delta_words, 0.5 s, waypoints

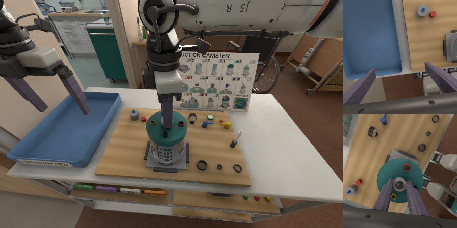R -15 286 266, 0 100 0, 19 0 -98, 33. L -325 262 289, 0 100 0, 100 0 -7, 128. Base. Head 3 45. Camera 506, 0 71 71, 100 0 0

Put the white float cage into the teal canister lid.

R down 1 tipaway 0 open 15 B500500500 E499500
